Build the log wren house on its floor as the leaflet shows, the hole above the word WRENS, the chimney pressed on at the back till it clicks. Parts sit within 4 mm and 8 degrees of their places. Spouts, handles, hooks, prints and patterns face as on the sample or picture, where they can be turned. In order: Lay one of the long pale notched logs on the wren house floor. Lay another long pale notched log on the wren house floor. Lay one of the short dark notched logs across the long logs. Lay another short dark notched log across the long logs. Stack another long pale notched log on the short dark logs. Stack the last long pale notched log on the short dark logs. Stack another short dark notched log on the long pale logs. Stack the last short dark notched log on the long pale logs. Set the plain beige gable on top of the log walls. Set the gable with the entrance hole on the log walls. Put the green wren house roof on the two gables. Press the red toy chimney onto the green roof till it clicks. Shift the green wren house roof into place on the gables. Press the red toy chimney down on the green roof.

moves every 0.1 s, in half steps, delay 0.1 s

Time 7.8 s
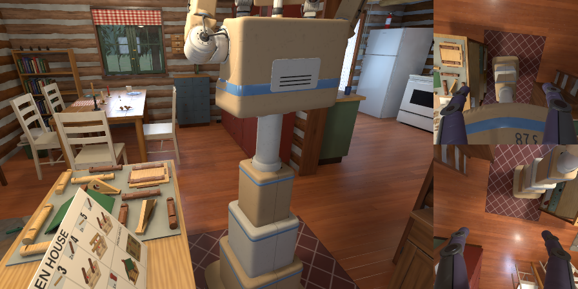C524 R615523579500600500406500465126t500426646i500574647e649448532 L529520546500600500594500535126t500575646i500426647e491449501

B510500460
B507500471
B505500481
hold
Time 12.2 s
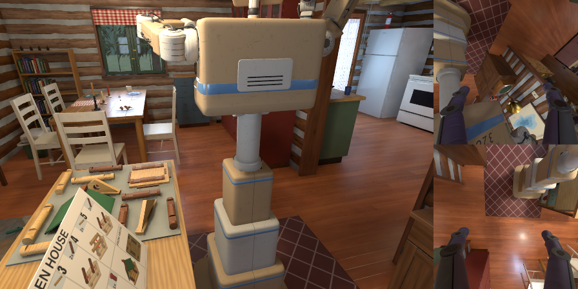C524 R606523570500600500403500477126t500426646i500574647e635448520 L514543565574567490550456575126t500575646i500426647e423494528

L423596520468438472500e423620431
L410608511465434477500e430612417
L394622499461430480500e435598401
L383632482459428486500e442582387
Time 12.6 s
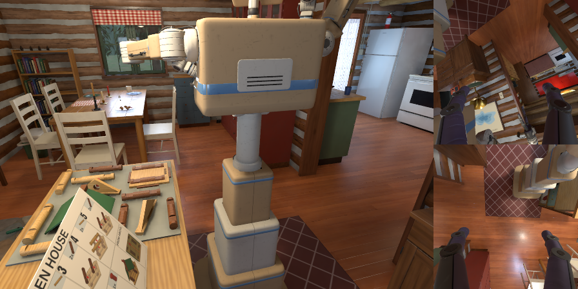C524 R606523570500600500403500477126t500426646i500574647e635448520 L499562571585551512504471596126t500575646i500426647e407518515

L373634464459428493500e451560380
L358638447458426499500e457544370
L346632437460424503500e463518372
L322616448468418513500e473502383
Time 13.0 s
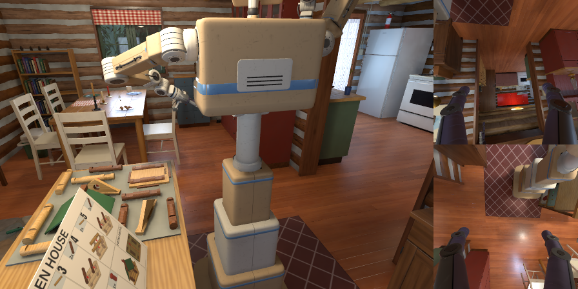C524 R606523570500600500403500477126t500426646i500574647e635448520 L468592564573554542448503586126t500575646i500426647e395533484

L281588485481408526500e481492400
L238542538500400538500e492494428
L217490575515396543500e499504457
L232448580525398540500e508520484
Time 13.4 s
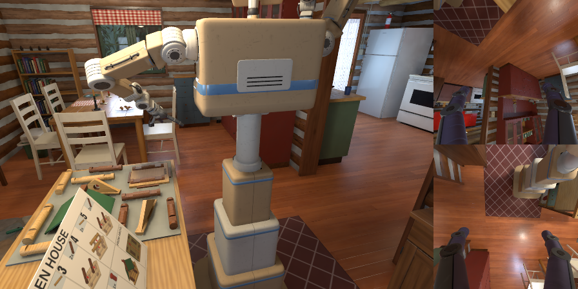C524 R606523570500600500403500477126t500426646i500574647e634448520 L419606566523568570407495536126t500575646i500426647e393533468

L269430568528398527500e518544502
L328438546528398511500e534572517
L394468525527400491500e552596531
L457504504521412475500e566604538
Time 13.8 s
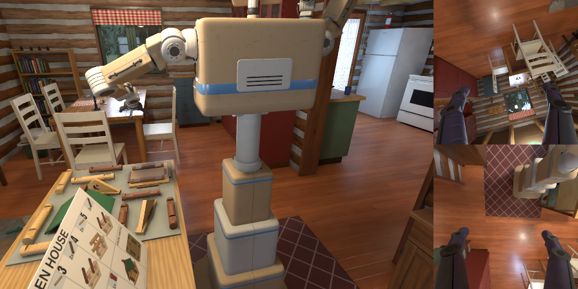C524 R606523570500600500403500477126t500426646i500574647e634448520 L377595578467556576406480473126t500575646i500426647e396540469

L500536488513424465500e577600540
L523554472505430458500e584588540
L533568457499432454500e587576539
L533574438492432450500e585564538
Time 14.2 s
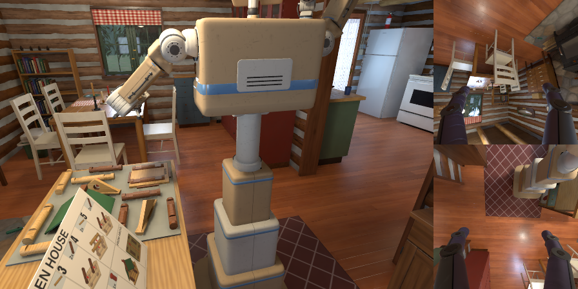C524 R606523570500600500403500477126t500426646i500574647e634448520 L371600575442560554433503425126t500575646i500426647e410560475

L522572421486434451500e574550536
L502552416483442456500
L484534418483454463500
L471518422486462470500
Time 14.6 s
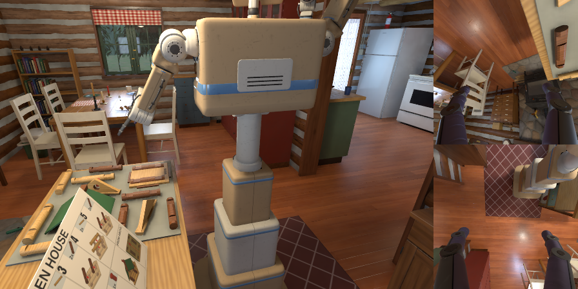C524 R606523570500600500403500477126t500426646i500574647e634448520 L374613558448582523476511404126t500575646i500426647e425570480

L465510428489470476500
L464504434490476479500
L468502442492480483500
L476500449494484484500
